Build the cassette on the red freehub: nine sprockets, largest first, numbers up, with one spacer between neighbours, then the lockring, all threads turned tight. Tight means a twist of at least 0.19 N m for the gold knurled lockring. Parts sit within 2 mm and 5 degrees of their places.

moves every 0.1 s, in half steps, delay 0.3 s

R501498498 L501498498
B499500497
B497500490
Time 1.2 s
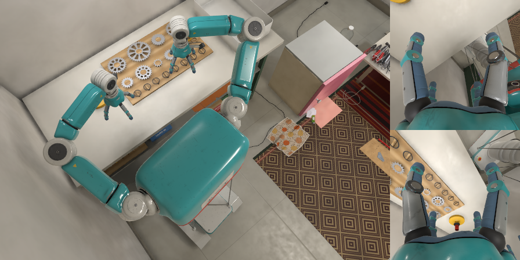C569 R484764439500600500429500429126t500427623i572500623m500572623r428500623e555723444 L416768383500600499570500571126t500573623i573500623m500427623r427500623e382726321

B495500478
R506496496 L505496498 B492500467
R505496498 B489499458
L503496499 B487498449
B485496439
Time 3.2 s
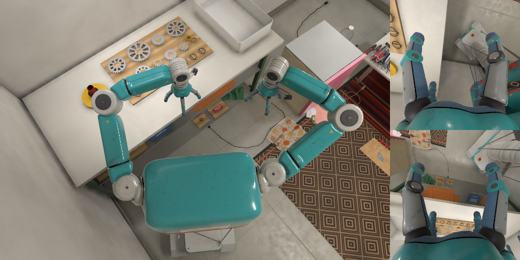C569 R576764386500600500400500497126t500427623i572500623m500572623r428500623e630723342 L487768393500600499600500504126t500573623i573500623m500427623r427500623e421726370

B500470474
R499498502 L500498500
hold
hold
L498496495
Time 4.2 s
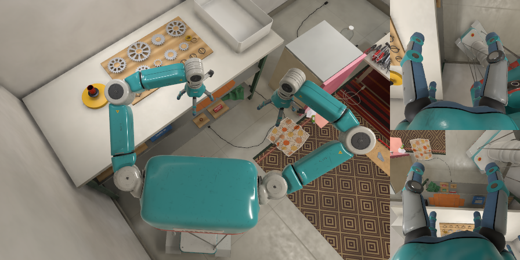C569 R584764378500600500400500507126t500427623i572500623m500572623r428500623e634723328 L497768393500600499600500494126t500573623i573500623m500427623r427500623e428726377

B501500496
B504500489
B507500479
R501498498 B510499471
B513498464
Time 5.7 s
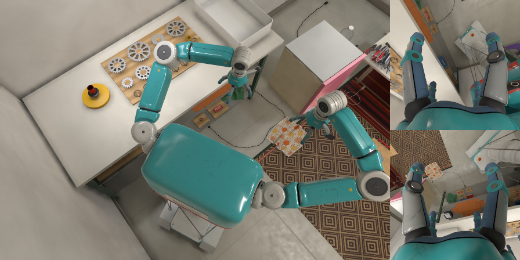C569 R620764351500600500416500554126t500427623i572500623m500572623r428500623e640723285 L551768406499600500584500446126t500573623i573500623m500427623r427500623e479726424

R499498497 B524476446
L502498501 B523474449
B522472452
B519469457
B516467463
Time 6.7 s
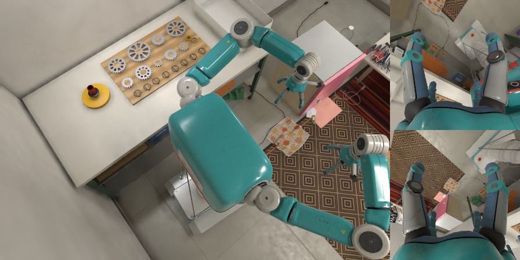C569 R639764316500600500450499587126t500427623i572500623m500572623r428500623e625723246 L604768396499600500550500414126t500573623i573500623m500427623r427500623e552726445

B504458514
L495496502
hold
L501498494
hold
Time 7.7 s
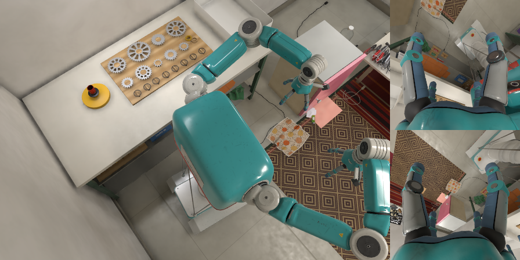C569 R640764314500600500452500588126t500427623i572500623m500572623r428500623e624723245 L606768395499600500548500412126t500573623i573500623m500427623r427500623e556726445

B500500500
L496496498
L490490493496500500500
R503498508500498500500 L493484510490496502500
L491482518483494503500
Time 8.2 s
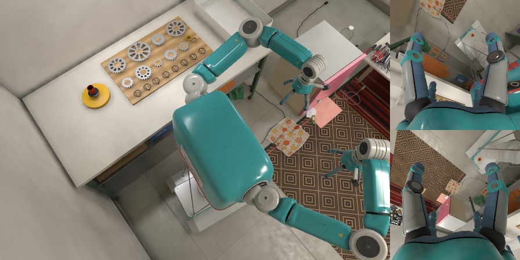C569 R638763311500600501454499589126t500427623i572500623m500572623r428500623e622723243 L605768393499600500547500412126t500573623i573500623m500427623r427500623e556726444

L482468509479494503500e483516530
R492494489 L477456506475494501500e481522533
R496498494 L476452517470494503500e474522538
R501500498500502500500 L474446530465494503500e467524544
R498498499 L466436537462494501500e461526547
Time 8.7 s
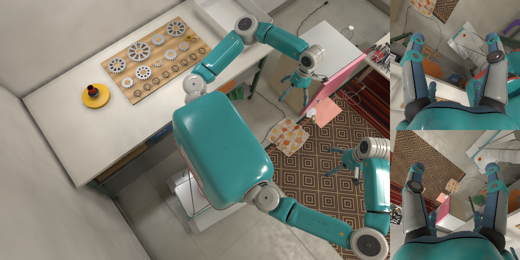C569 R640763314500600501452499588126t500427623i572500623m500572623r428500623e624723245 L602762397498599483552487416126t500573623i573500623m500427623r427500623e552729452

L454426542458492499500e453528550
L446422554458492499500e444526550
L437418563457494496500e435526550
L426414568456494494500e429530549
L412414573458494490500e421530546
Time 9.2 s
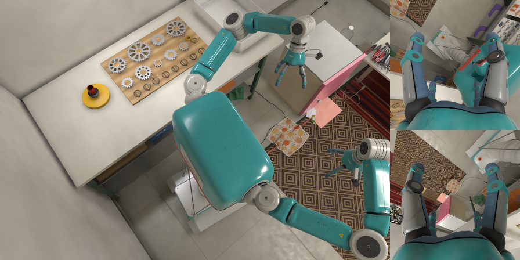C569 R640764314500600501453499588126t500427623i572500623m500572623r428500623e624723245 L593744408500586448558458430126t500573623i573500623m500427623r427500623e540736465

L400414575462496488500e418526539
L388416572467498486500e412522532
L376420565470498483500e404514526
L363424555476498481500e399510519
L355428540481500479500e403504510
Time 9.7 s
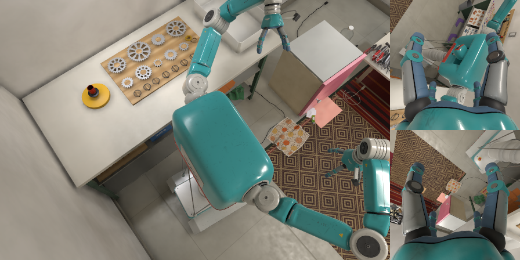C569 R640764314500600501453499588126t500427623i572500623m500572623r428500623e624723245 L565718429512557419554428457126t500573623i573500623m500427623r427500623e517743477

L352434524487504480500e405502502
L353442507494504481500
L355450490498506481500
L361458473504508482500e419484482
L370464460510508485500e420478476
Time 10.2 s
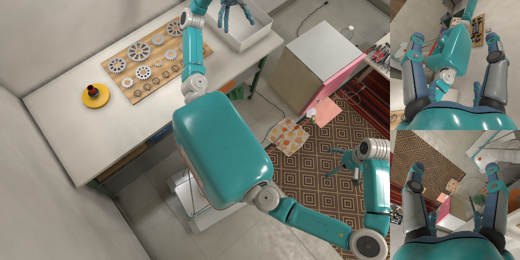C569 R640764314500600501453499588126t500427623i572500623m500572623r428500623e624723245 L526700437521543412538414467126t500573623i573500623m500427623r427500623e490743479

L382470450513508488500e433474473
L393476445513510491500e443472471
L406482442515512492500e448472470
L420488440516510495500e457470470
L430492443515510496500e465472471
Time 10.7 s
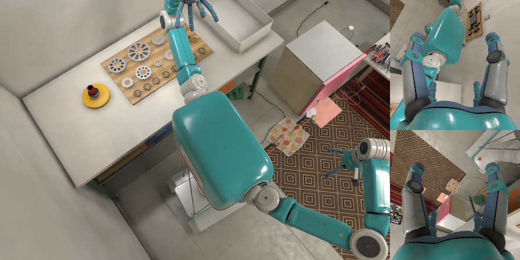C569 R640764314500600501453499588126t500427623i572500623m500572623r428500623e624723245 L493692425520549415524414456126t500573623i573500623m500427623r427500623e470737473

L441494448514510498500
L453496454513510500500
L461498461511508501500
L470498470509506500500
L481500479506504501500
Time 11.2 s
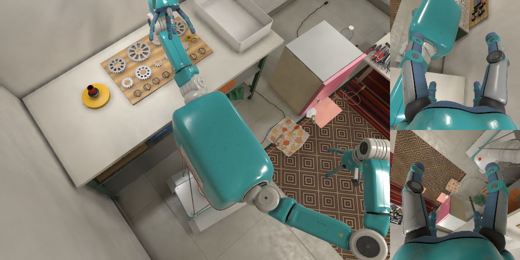C569 R640764314500600501453499588126t500427623i572500623m500572623r428500623e624723245 L478690412514559421518420443126t500573623i573500623m500427623r427500623e461729465

L490500488504502500500
L496498496
hold
hold
hold
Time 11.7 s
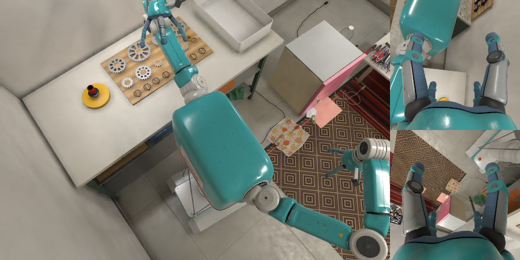C569 R640764314500600501453499588126t500427623i572500623m500572623r428500623e624723245 L473691407512563424516423438126t500573623i573500623m500427623r427500623e458727462

hold
hold
L501496498
hold
hold
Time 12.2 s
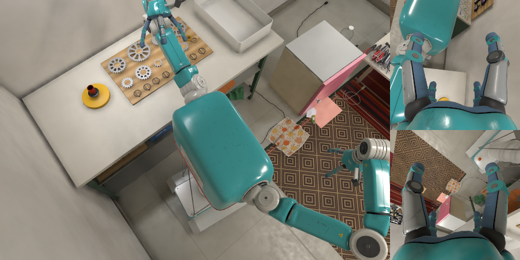C569 R640764314500600501453499588126t500427623i572500623m500572623r428500623e624723245 L473691407512563424516423438126t500573623i573500623m500427623r427500623e458727462

hold
L495498497500502500500
L480496490499504497500
L453494477500508491500
L418496459504514484500
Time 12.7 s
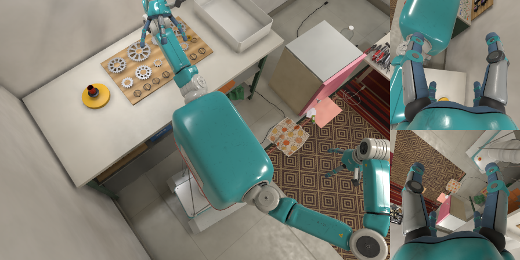C569 R640764314500600501453499588126t500427623i572500623m500572623r428500623e624723245 L473690407511563423516423438126t500573623i573500623m500427623r427500623e458727462

L380504445506522479500
L348524438508530475500
L319552437512538472500
L297588446520544474500
L291626463528546476500e467504472
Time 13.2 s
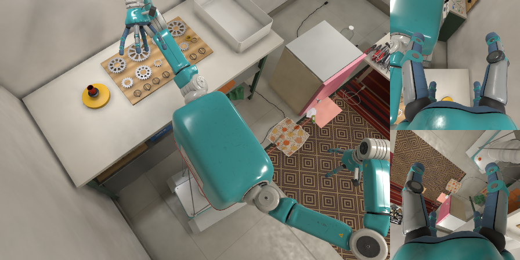C569 R640764314500600501453499588126t500427623i572500623m500572623r428500623e624723245 L447692395509564424493424435126t500573623i573500623m500427623r427500623e453725458

L294664487536546478500e467508472
L311690520544544484500e464516473
L338708551551540487500e466522474
L373704575553534488500e469524478
L408688590554526491500e471526481
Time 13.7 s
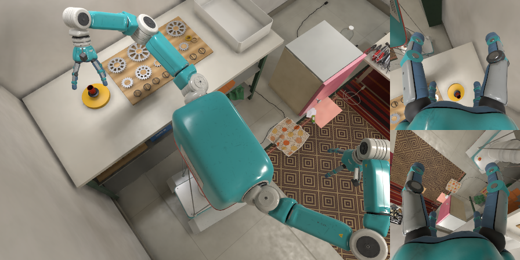C569 R640763314500600501453499588126t500427623i572500623m500572623r428500623e624723245 L387736390497586448446455429126t500573623i573500623m500427623r427500623e443727450

L438664598551518492500e479524485
L460632594546512494500
L478594576536508495500
L490558551524504496500
L496526527512502499500
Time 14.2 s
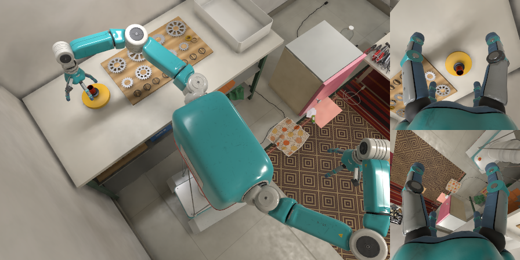C569 R640764314500600501453499588126t500427623i572500623m500572623r428500623e624723245 L368779413499599489430491429126t500573623i573500623m500427623r427500623e436734444

hold
hold
hold
hold
Lt500502499i501500499m500499499r499500499
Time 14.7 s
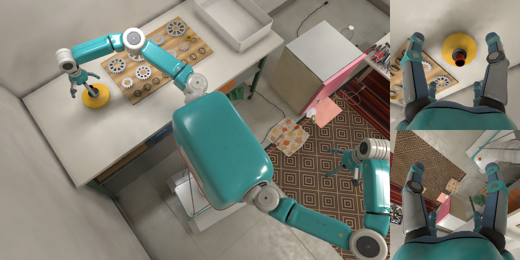C569 R640764314500600501453499588126t500427623i572500623m500572623r428500623e624723245 L366787421500600500429500430126t500573623i573500623m500427623r427500623e435736444

Lt500510495i510500495m500490495r490500495
Lt500521487i522500487m500478487r478500487
Lt500527481i528500480m500472480r472500480
Lt500522482i523500480m500477480r477500480
hold
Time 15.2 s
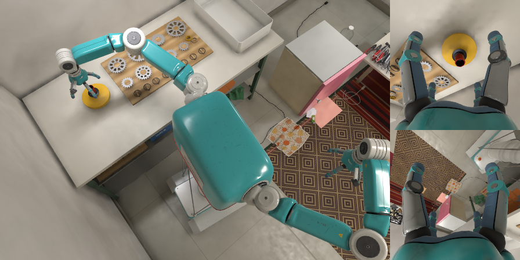C569 R640764314500600501453499588126t500427623i572500623m500572623r428500623e624723245 L366787421500600500429500430126t500583618i582500619m500418619r418500619e435736444

Lt500505494
hold
hold
L509500513t500495504i495500505m500506505r506500505
L518498527t500490509i489500509m500511509r511500509
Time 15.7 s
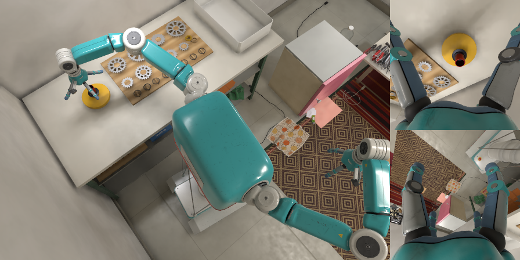C569 R640764314500600501453499588126t500427623i572500623m500572623r428500623e624723245 L366787421500600500429500430126t500604600i603500602m500397602r397500602e435736444

L528498543500498500500t500492506i491500507m500509507r509500507
L536498554500496500500t500499499i496500502m500503502r504500502
L545498567501494498500i501500498m500499498r499500498
L551498577501492498500t500502496i505500495m500495495r495500495
L553504582501490498500t500495503i514500486m500486486r485500486
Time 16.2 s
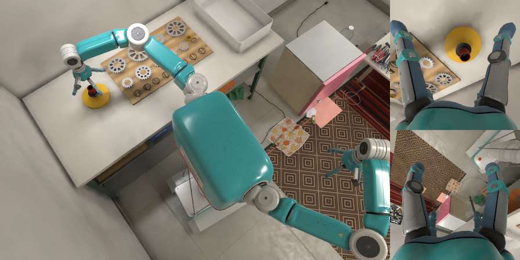C569 R640764314500600501453499588126t500427623i572500623m500572623r428500623e624723245 L372787429500600500430500429126t500589614i591500613m500409613r409500613e441735452

L551510581501488498500t500490507
L550520579501488498500t500487509
L549530576500488500500t500487509
L550536574500486500500t500489507
L548540573501486498500t500490504
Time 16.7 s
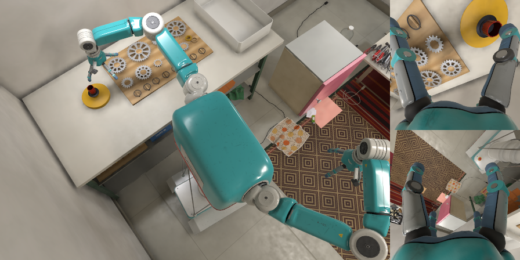C569 R640764314500600501453499588126t500427623i572500623m500572623r428500623e624723245 L386790451501600501437501422126t500584616i600500604m500400604r398500602e457736466

L547542572501486498500t500491501
L548542573501486498500
L548540573501486498500t500499500
L548536573500488500500t500502500e545510518
L549532576500488500500
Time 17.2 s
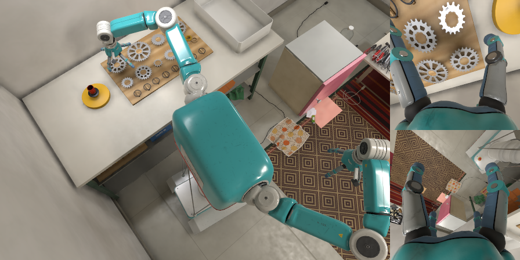C569 R640764314500600501453499588126t500427623i572500623m500572623r428500623e624723245 L401803474501600501449502414126t500567623i602500603m500398603r398500602e471737473

L550526579501486498500
L552516580501488498500t500509497i501500500m500499500r500500501
L551508577501490498500t500499500i493500507m500508507r508500508
L542512563502490501500t500503500i496500504m500504504r505500505
L530520546502490501500t500496501i488500509m500511508r512500509
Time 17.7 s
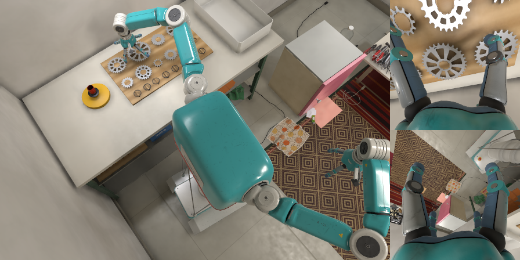C569 R640764314500600501453499588126t500427623i572500623m500572623r428500623e624723245 L414810493502600502459502409126t500572623i602500603m500398602r398500602e482739477

L516520526501494498500t500497501i489500508m500512509r510500507
L504518509501496498500t500496501i489500507m500512508r510500507
L500510500t500499500i490500506m500510506r510500506
Li491500506m500510506r508500505
L500500500i488500508m500512508r513500508
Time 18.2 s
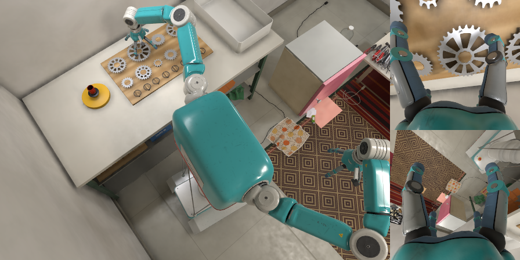C569 R640764314500600501453499588126t500427623i572500623m500572623r428500623e624723245 L421815504502600503466503406126t500570623i588500614m500412614r411500613e485741478

Lt500499500i489500506m500511506r512500506
Li487500504m500512504r512500505
Lt500511496i487500502m500514501r512500502
Li493500501r507500501
Li495500500m500504500r505500500
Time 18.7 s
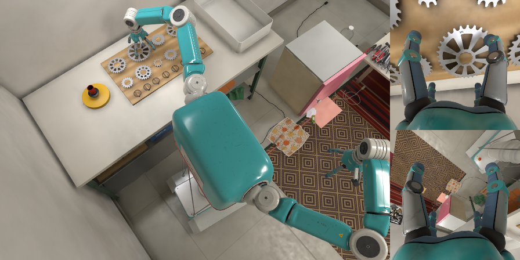C569 R640764314500600501453499588126t500427623i572500623m500572623r428500623e624723245 L422816504502600503466503406126t500568623i573500623m500428623r427500622e485741478

L498498499i496500500m500502500r504500500
Lt500486506i487500502m500513502r512500502
Lt500474508i471500501m500530500r529500501
Lt500486502i501500499m500499499r500500499
Lt500498498i509500498r492500498
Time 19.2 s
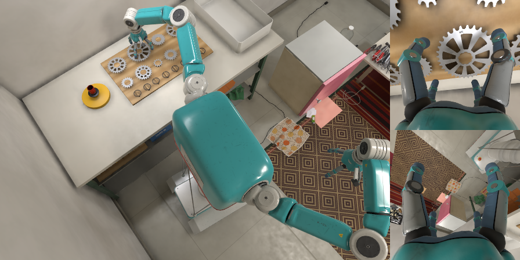C569 R640764314500600501453499588126t500427623i572500623m500572623r428500623e624723245 L421816504502600503466503406124t500577621i560500624m500440624r439500624e485741478

Lt500502497
L500498500500508500500t500499499m500492499
L500498500501540503500t500498500
L498498499501572503500
L498498499502586501500
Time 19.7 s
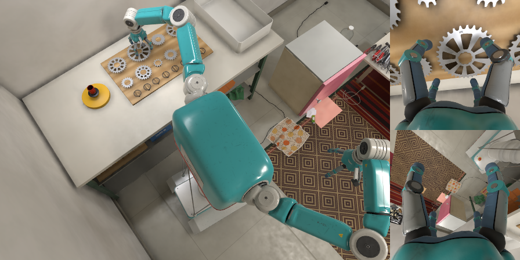C569 R640764314500600501453499588126t500427623i572500623m500572623r428500623e624723245 L421816504502600503460503408109t500562623i561500623m500440623r439500623e485741478

L498498499504588502500
L500498500503586504500
L501496498503578504500
L500496500502546501500
L498498499500516500500
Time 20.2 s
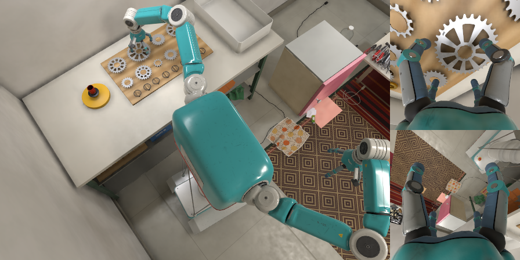C569 R640764314500600501453499588126t500427623i572500623m500572623r428500623e624723245 L421816504502600503409503458109t500561623i561500623m500439623r439500623e484738477

hold
hold
hold
hold
hold
